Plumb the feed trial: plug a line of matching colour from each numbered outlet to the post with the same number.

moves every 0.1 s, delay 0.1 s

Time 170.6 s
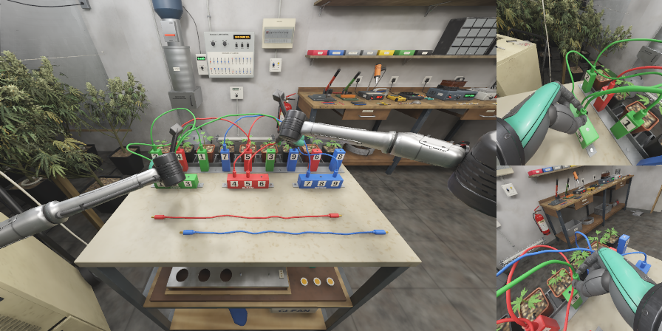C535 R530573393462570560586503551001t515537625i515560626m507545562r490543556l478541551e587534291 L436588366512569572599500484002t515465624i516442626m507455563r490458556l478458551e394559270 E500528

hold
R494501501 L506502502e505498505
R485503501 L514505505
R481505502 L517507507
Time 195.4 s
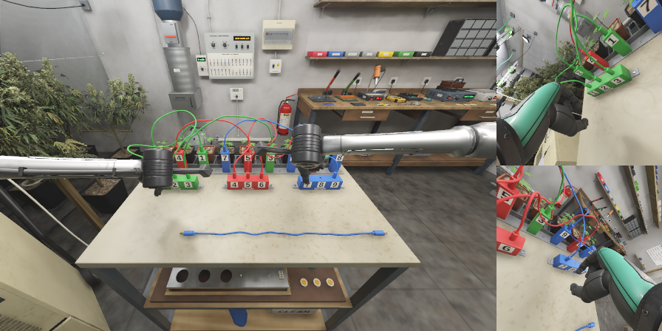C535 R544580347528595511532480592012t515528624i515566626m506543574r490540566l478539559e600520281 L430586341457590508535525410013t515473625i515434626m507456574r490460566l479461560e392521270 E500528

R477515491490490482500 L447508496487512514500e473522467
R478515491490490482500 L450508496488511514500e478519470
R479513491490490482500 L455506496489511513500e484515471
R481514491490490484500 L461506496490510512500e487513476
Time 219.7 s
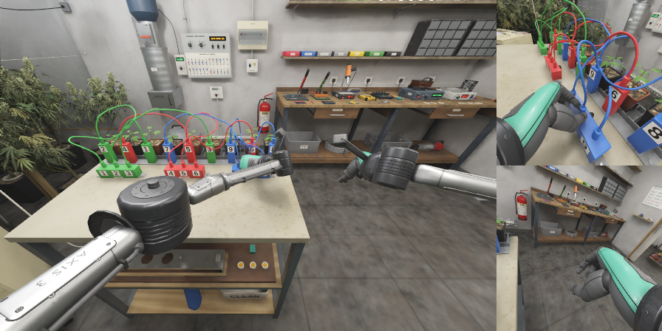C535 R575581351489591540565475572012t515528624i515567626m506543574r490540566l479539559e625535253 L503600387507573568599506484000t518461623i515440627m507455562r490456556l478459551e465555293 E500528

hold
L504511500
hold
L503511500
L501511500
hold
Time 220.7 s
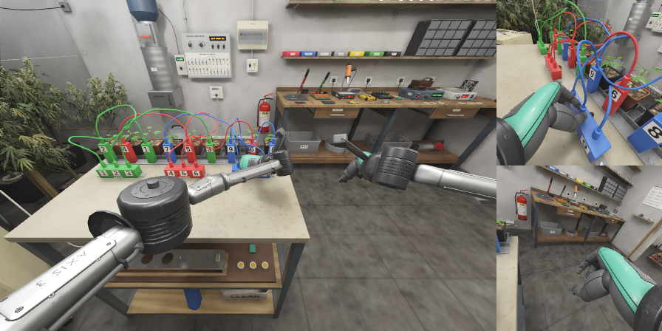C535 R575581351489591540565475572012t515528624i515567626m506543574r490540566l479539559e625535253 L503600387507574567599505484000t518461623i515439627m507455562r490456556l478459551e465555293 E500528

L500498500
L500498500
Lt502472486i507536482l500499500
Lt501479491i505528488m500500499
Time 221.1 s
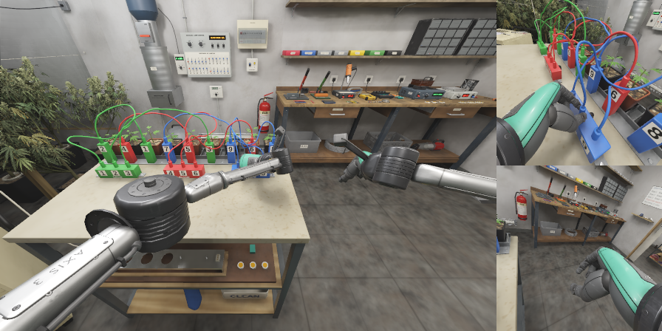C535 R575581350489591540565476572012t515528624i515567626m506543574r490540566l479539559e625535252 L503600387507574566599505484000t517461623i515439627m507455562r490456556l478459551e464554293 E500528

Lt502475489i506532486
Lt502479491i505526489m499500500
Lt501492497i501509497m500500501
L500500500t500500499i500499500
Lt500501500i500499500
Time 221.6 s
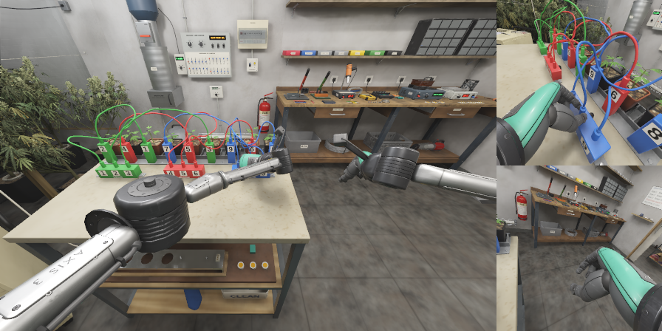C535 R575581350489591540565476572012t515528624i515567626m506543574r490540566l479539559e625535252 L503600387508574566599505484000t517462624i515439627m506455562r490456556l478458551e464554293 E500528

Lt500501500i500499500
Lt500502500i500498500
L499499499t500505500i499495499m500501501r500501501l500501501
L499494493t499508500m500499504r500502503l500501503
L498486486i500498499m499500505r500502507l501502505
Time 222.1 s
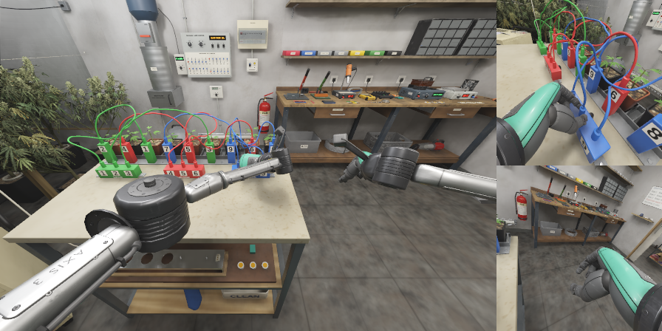C535 R575581350489591540565476572012t515528624i515567626m506543574r490540566l479539559e625535252 L503600387508574566599505483005t517466624i515435627m507455563r490456556l478458551e464554293 E500528

L495479479t499504501m500503506r500501504l501502506
L492475475499500500500m500502506r500503504
L486472472498501501500i500501500m500499504r500502504e465488506
L479471469497502503500m499499504l500500502e460485505
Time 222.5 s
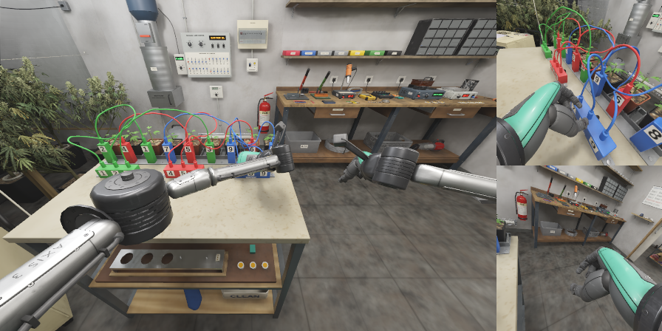C535 R575581350489591540565476572012t515528624i515567626m506543574r490540566l479539559e625535252 L502592379508574566598504483012t516472624i515433626m507457570r490459562l478460557e454552295 E500528

Re499496502 L471472467496503504500
L466474466495503505500r500499501
L459480469495504506500m500500501r500499501
L454489472494505507500
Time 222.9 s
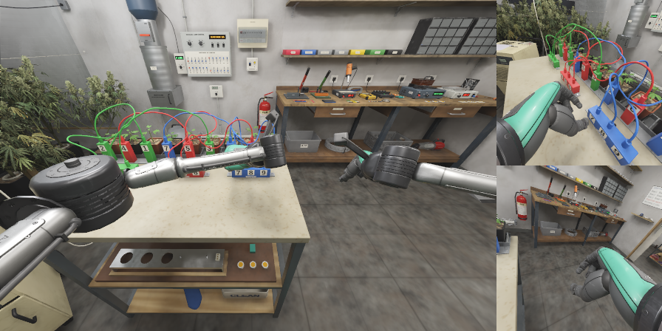C535 R575580350489591540565476572012t515528624i515567626m506543574r490540566l479539559e624533252 L492580366507577563597508479013t515473625i515433626m506457573r490460565l478460559e436546295 E500528

L450498476493506508500e448492485
L449502479492506508500e450492481
L449505481492506507500e451494477
L450506481493506507500e453496474
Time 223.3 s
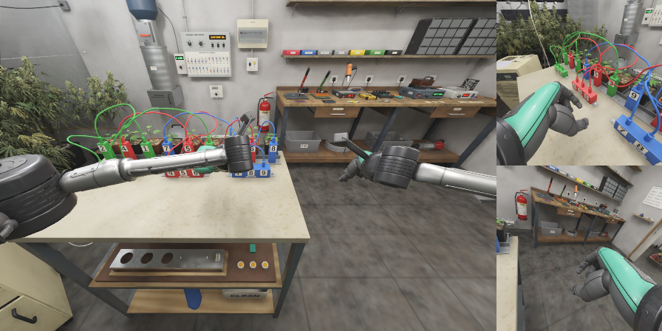C535 R575581350489591540565476572012t515528624i515567626m506543574r490540566l479539559e624533252 L472578356504583556594516470012t515473625i515433626m506457574r490460566l478460559e416544290 E500528

L453505482494506507500e458496473
L457504484494505507500e463496473
L463503486495504506500e470496475
L468503487495503505500e475496477
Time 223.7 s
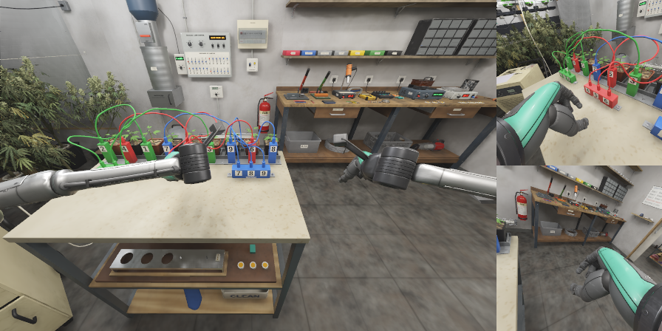C535 R575581350489591540565476572012t515528624i515567626m506543574r490540566l479539559e625533252 L453580349501588548589521460012t515473625i515434626m506457574r490460566l478460559e399542279 E500528

L473502489496503504500
L478502492497503503500
L487501495
hold
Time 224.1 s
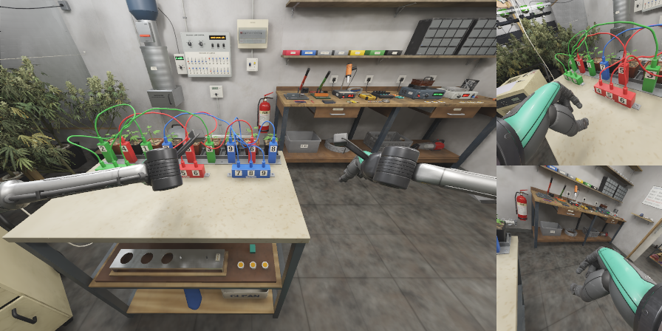C535 R575581350489591540565476572012t515528624i515567626m506543574r490540566l479539559e624533252 L441581344498590544586524455012t515473625i515434626m506457574r490460566l478460559e390541270 E500528

hold
hold
hold
hold
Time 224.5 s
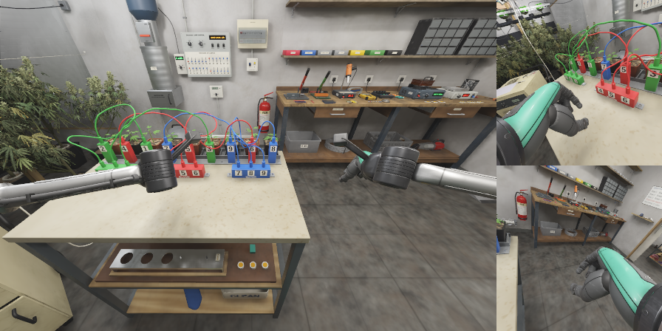C535 R575581350489591540565476572012t515528624i515567626m506543574r490540566l479539559e624533252 L440581343498590543586524454012t515473625i515434626m506457574r490460566l478460559e389541269 E500528

hold
L500500500
hold
hold
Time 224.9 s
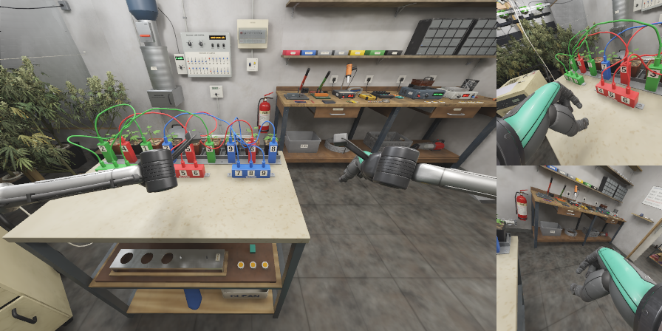C535 R575581350489591540565476572012t515528624i515567626m506543574r490540566l479539559e624533252 L440581343498590543586524454012t515473625i515434626m506457574r490460566l478460559e389541269 E500528

hold
hold
hold
hold
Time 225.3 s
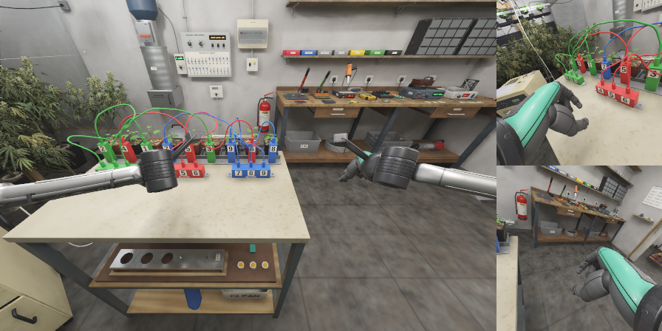C535 R575581350489591540565476572012t515528624i515567626m506543574r490540566l479539559e624533252 L440581343498590543586524454012t515473625i515434626m506457574r490460566l478460559e389541269 E500528

done
